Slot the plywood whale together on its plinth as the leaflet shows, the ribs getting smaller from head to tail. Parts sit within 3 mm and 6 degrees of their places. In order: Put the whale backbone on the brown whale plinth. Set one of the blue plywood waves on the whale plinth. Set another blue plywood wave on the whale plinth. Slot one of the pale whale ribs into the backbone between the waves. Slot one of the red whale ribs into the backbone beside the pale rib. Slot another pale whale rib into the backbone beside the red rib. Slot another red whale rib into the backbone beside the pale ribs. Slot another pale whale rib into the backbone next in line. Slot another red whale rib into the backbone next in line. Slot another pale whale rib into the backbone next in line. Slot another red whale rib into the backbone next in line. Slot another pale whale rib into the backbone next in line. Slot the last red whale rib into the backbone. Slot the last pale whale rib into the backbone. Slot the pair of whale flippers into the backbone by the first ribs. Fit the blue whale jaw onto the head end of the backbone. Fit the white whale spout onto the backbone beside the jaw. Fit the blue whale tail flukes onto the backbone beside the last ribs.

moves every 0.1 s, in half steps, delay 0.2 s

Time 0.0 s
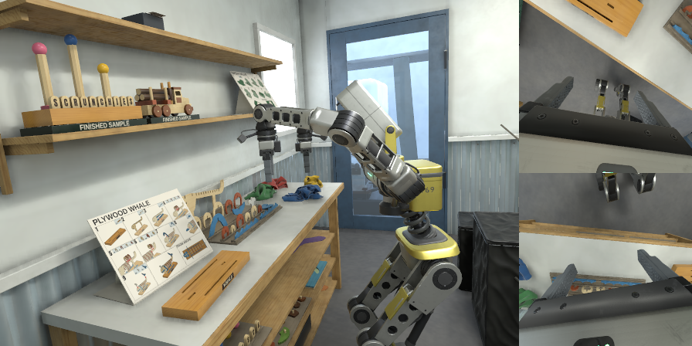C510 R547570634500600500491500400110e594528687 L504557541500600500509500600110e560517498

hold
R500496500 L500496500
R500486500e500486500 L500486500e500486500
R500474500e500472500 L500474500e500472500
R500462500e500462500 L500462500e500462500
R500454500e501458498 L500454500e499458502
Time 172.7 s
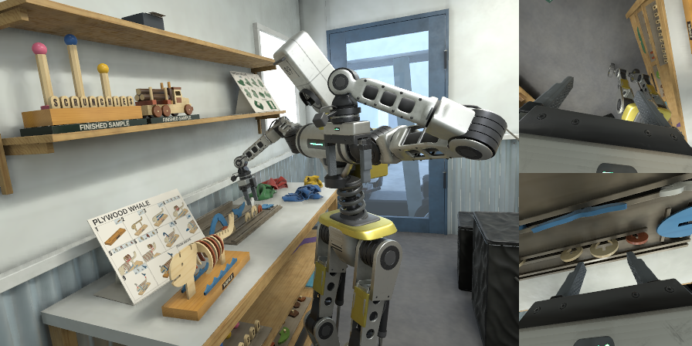C510 R481616684519598492540499592074e526522669 L549543450500600500458500591110e608521425

R500554500
R500538500
R500520500
hold
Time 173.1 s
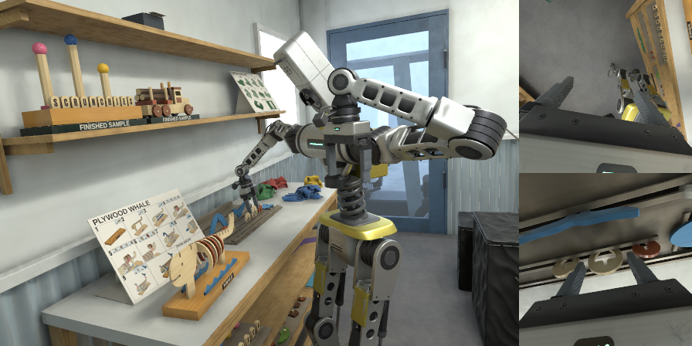C510 R481628684519598492540500592074e520526668 L548543450500600500458500591110e608521425

hold
R500498500500500500460
R500500500500500500460
R500500500500500500460
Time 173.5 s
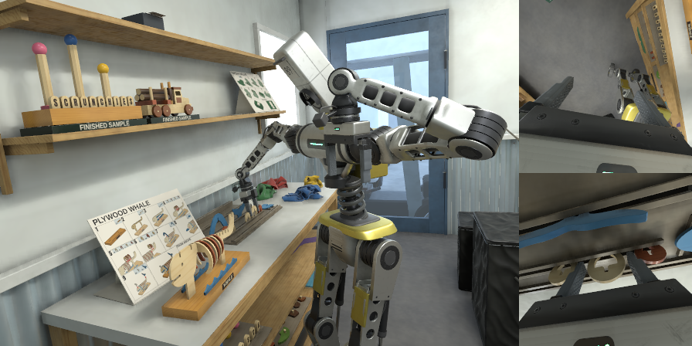C510 R481630684519598492540500592074e518527668 L548543450500600500458500591110e608521425

R500500500500500500490
R500500500500500500490
R500500500500500500490
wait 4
R500484500
R500466500
R500446494e538484506
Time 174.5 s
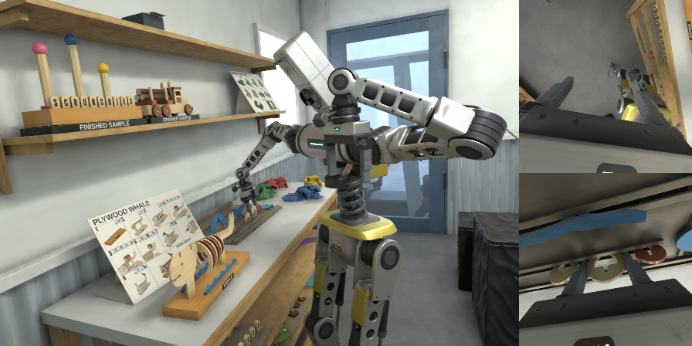C510 R481630684519598492540500592062e518527668 L548543450500600500458500591110e608521425

R497432484500496500500
R488430458500486500500
R483438431500478500500
R474452412500472500500
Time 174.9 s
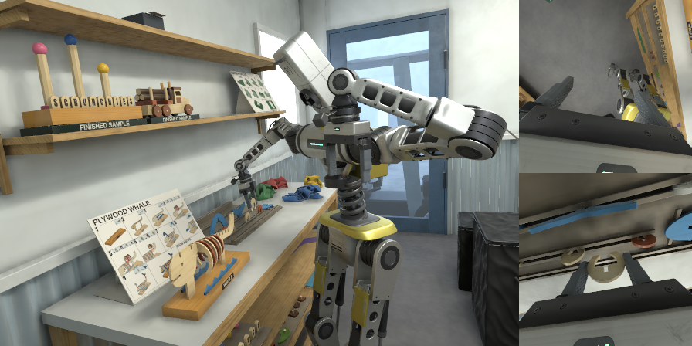C510 R480618681519598493538499593062e525523669 L549543450500600500458500591110e608521425

R474464405498470499500
R473470403498470499500
R475472403498470499500
R476472401500468500500e471520499
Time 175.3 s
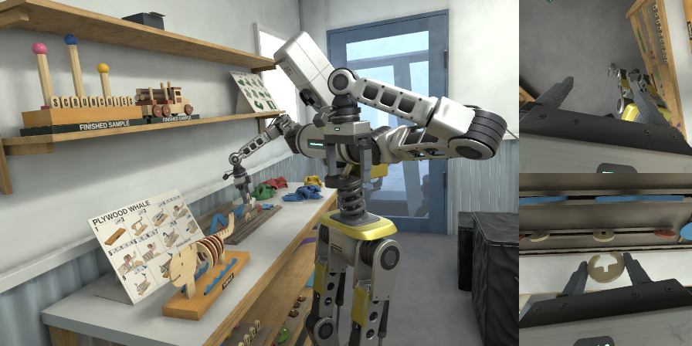C510 R475608662520598497517500598062e527519668 L548543450500600500458500591110e608521425

R476472401500468500500
R476470401500470500500
R478472400499470497500
R480472401498468499500
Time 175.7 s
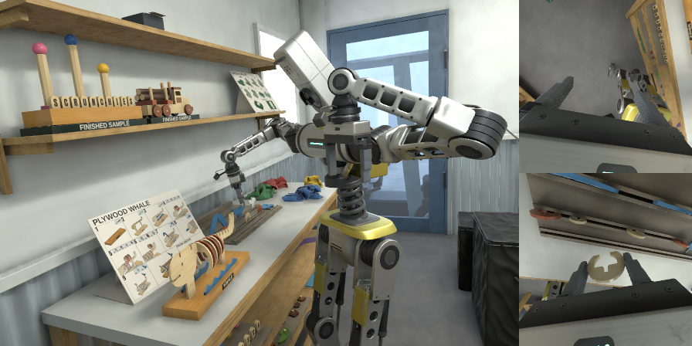C510 R469601641520598502494499600062e521522668 L549543450500600500458500591110e608521425

R480472401500468500500
R480470401500470500500
R480470401500470500500
R482472401500470500500
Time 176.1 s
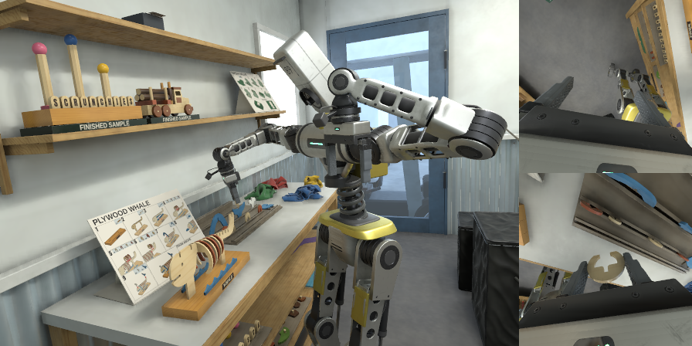C510 R465595619519598507470499595062e508527665 L549543450500600500458500591110e608521425

R483472400500468500500
R483472400500468500500
R483472400498470499500
R484472400498470499500
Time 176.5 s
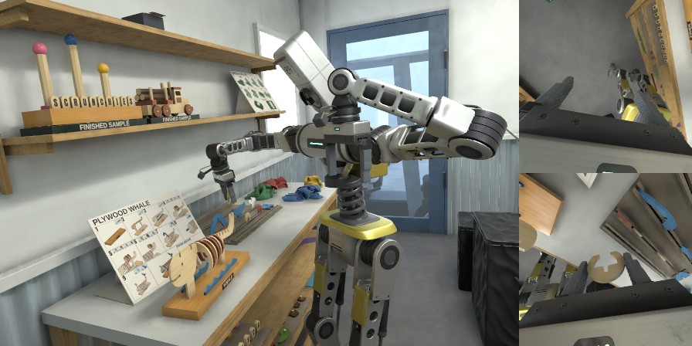C510 R461588598517598512449499586062e491535655 L548543450500600500458500591110e608521425

R487472399500468500500e430504412
R488478397500468500500e436480412
R488486397500468500500e444462408
R488498397500468500500e453460405
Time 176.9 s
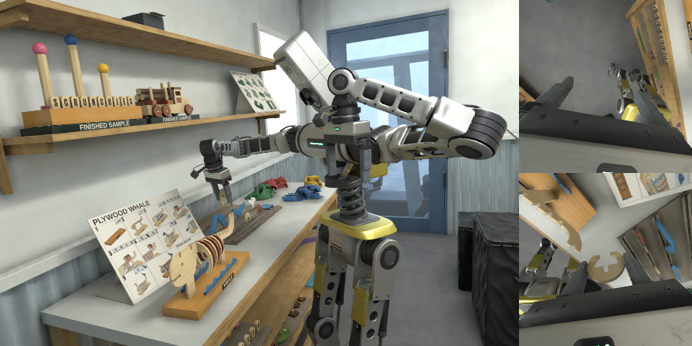C510 R458582576514598515430499571062e475539638 L548543450500600500458500591110e608521425

R489510398500468500500e462470403
R489520398500468500500e471486402
R491524398497470501500e480502401
R493522407497472501500e488510408
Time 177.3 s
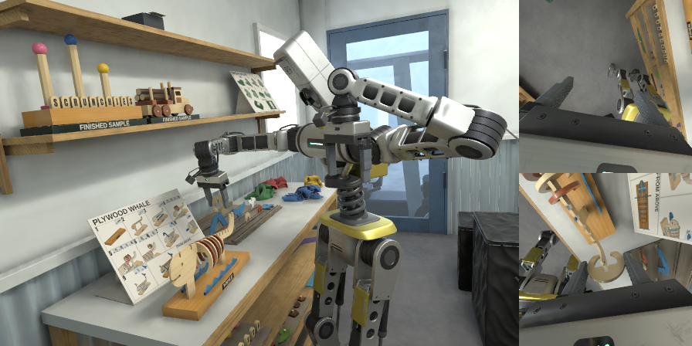C510 R455583553511598519415499553062e464532616 L549544450500600500458500591110e608521425

R494522422500476500500
R495524446500484500500
R497526472497492501500
R499518489497496501500
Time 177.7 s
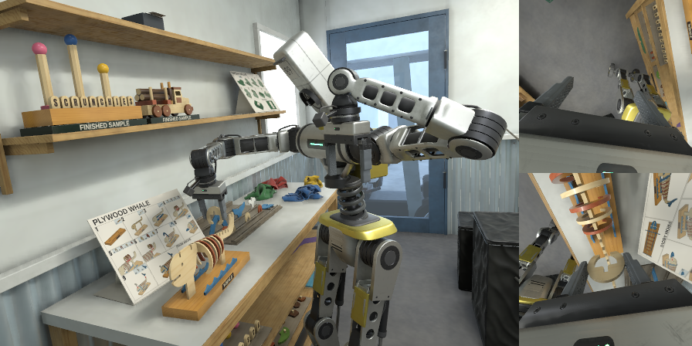C510 R454588534507598521406499535062e461533596 L548543450500600500458500591110e608521425

hold
hold
hold
hold
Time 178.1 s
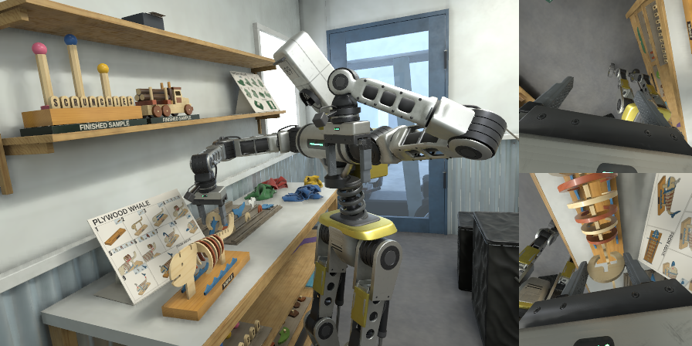C510 R454591532506598520405499532062e461535592 L548543450500600500458500591110e608521425

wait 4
R500512500
R500526500
R500542500
R500548500498500499500
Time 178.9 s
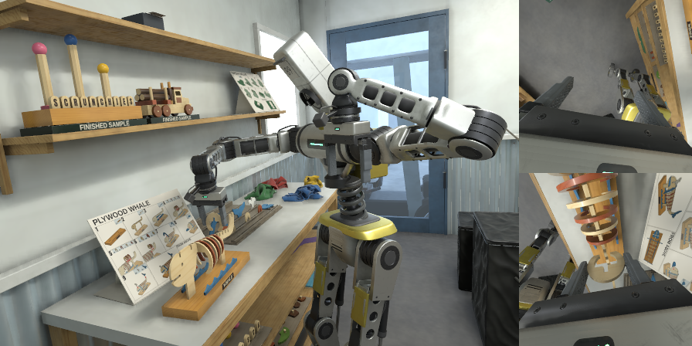C510 R454592532506598520405499532062e461535592 L549543450500600500458500591110e608521425

R500542500
R499534502
R500526500
R500524500
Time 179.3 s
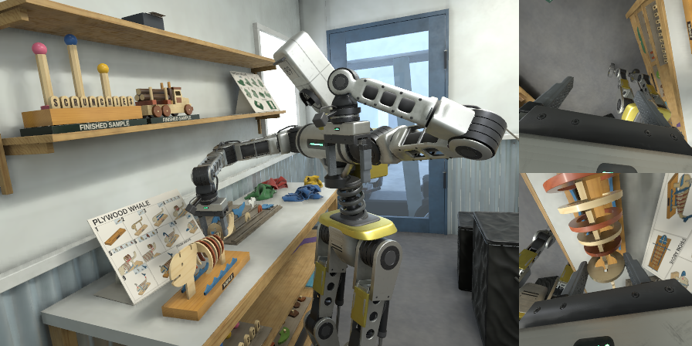C510 R454601532506598519405500532062e462539592 L548543450500600500458500591110e608521425

R500522500
R500522500
R500522500
R500520500
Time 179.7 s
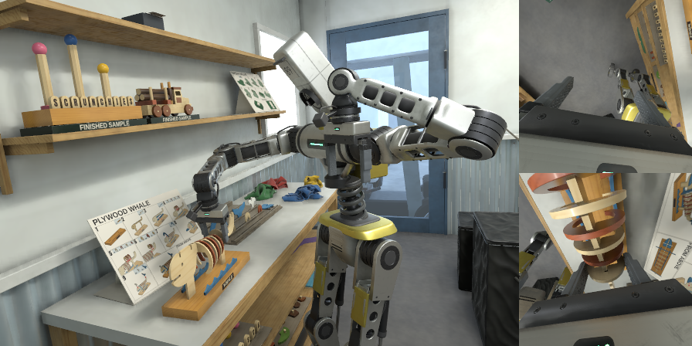C510 R454607532506598519405500532062e462542592 L548543450500600500458500591110e608521425

R500512500
hold
hold
R500502500
hold
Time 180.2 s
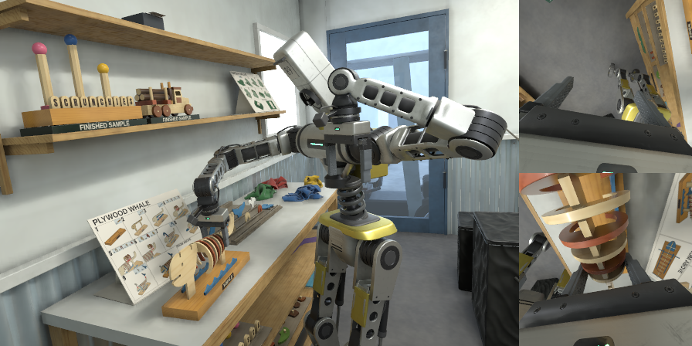C510 R454610532506598519405500532062e462544592 L549543450500600500458500591110e608521425

hold
R500502500500500500510
R500498500
R500484500
R500464500
R499440504
R498424512500494500496
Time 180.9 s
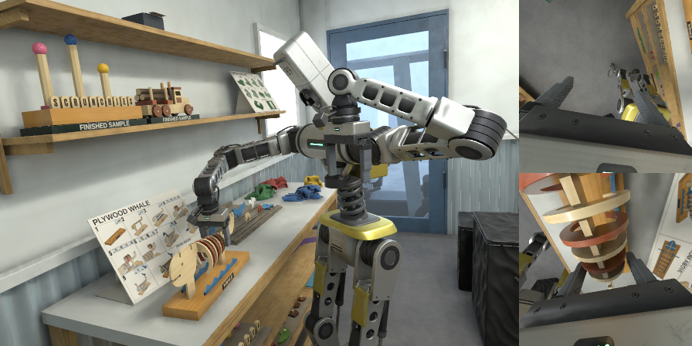C510 R454609532506598519405500532072e462543592 L548543450500600500458500591110e608521425

R496428537498482499500
R497446560496470499500
R497462573496464501500
R497472575496462501500
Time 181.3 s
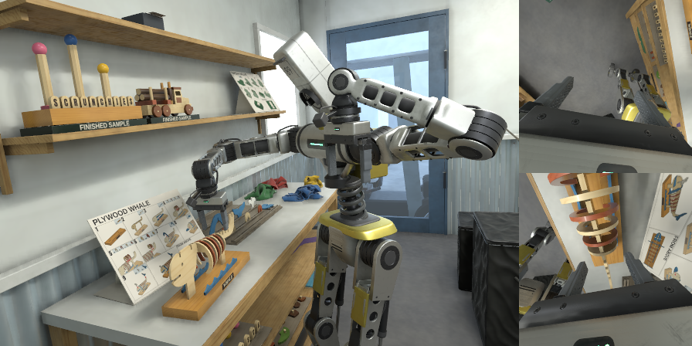C510 R453594536505598519404500526068e461536597 L548543450500600500458500591110e608521425

R495478572496460501500
R495482572494460498500
R497490575494462498500
R497498575496462499500
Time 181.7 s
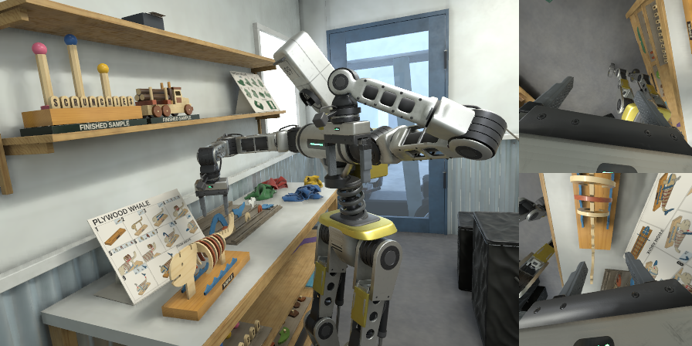C510 R452587551499599515400500498068e463533614 L548543450500600500458500591110e608521425

R497510573496462499500
R497522573497462497500
R497536573495462496500
R497546573495462496500
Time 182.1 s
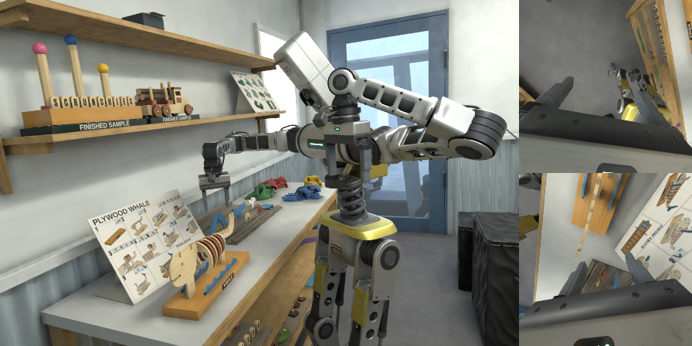C510 R452587568496599511405500470068e470533632 L548543450500600500458500591110e608521425

R499550573497462497500
R499550573497462497500
R497550573497460497500
R497552575495460496500
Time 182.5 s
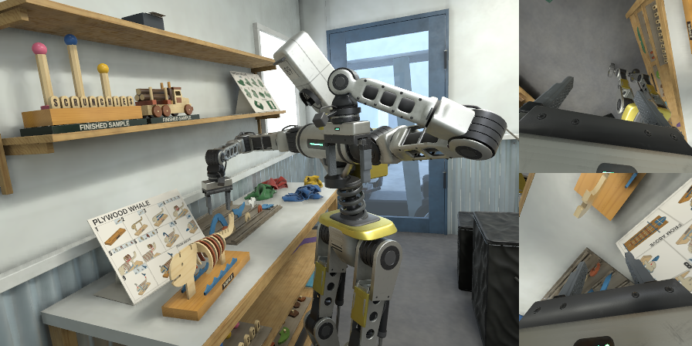C510 R451596584496600506417501444068e481535646 L548543450500600500458500591110e608521425

R498552575495462496500
R499550573497462497500
R499548567499464497500
R500544559499468496500
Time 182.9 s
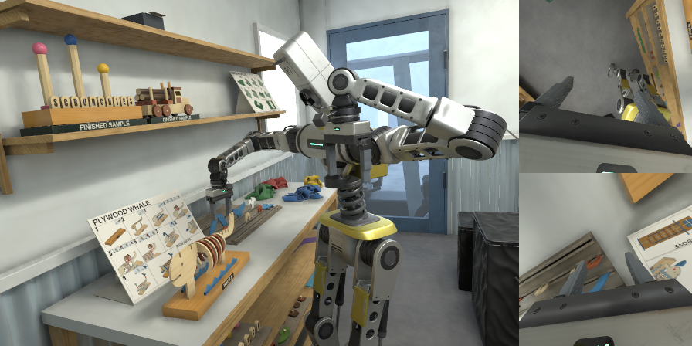C510 R451607600498600502437500423068e492535656 L548543450500600500458500591110e608521425

R500532546499476496500
R498520531499484497500
R499510515
R501504504500498500500
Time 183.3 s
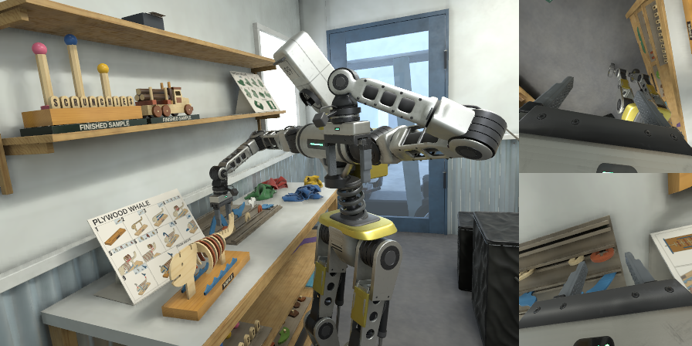C510 R451616612501600500456501410068e497534660 L548543450500600500458500591110e608521425

hold
hold
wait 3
R498512499499500502500
R496528499
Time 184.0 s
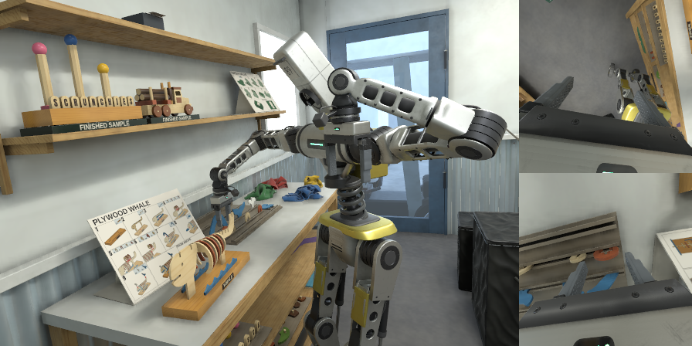C510 R451618615501600500460501409068e498534660 L548543450500600500458500591110e608521425

R498544499
R500552500
R500546500
R500534500
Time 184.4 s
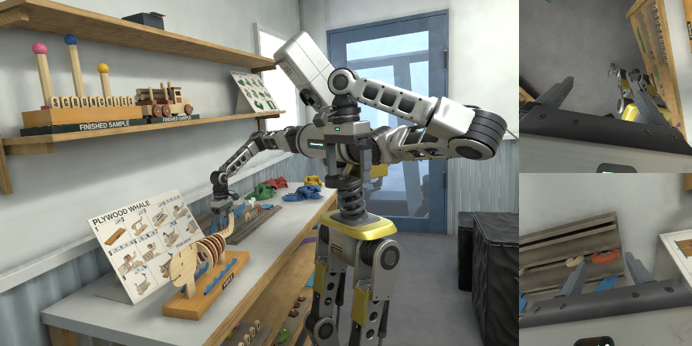C510 R450623614500600500460500409068e496535659 L548543450500600500458500591110e608521425

R500518500
hold
hold
R500500500500500500460
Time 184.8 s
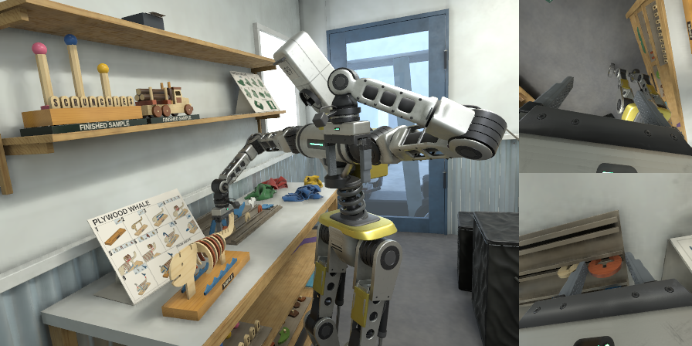C510 R450631614500600500460500409068e494538657 L548543450500600500458500591110e608521425

R500500500500500500460
R500500500500500500460
R500500500500500500490
R500500500500500500490
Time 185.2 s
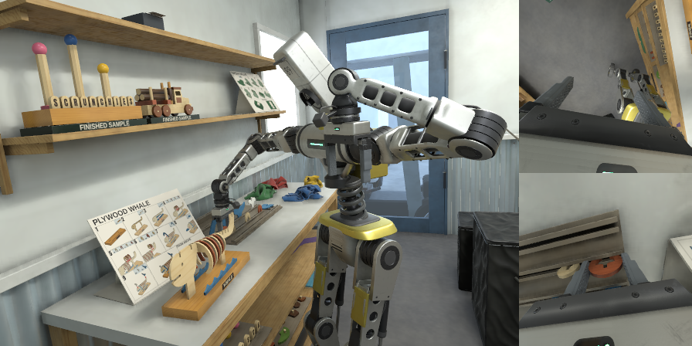C510 R450631614500600500459500409056e494538657 L548543450500600500458500591110e608521425

R500500500500500500490
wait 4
R500484500
R501466498
R502444488500506500500
R502432473500514500500
R502432454500526500500
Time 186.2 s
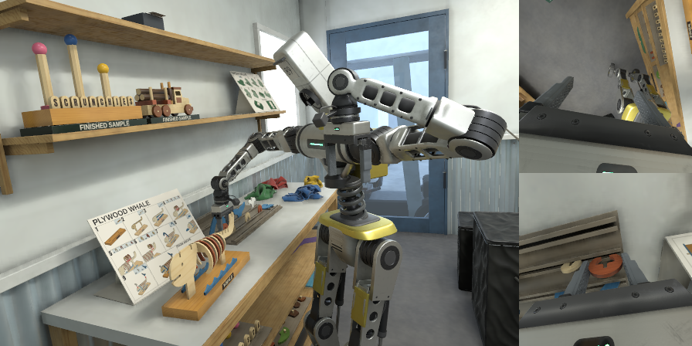C510 R450626614500600500459500409056e495537658 L548543450500600500458500591110e608521425

R503440440500534500500
R504444432500536500500e470496484
R506446430500538500500
R506446430500538500500
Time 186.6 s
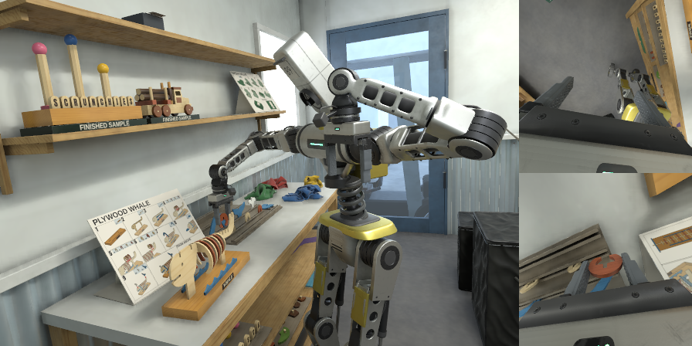C510 R451612603500600500441500419056e495535658 L548543450500600500458500591110e608521425

R505448432498538499500
R504446432498538499500
R504448432500538500500
R504448432500538500500
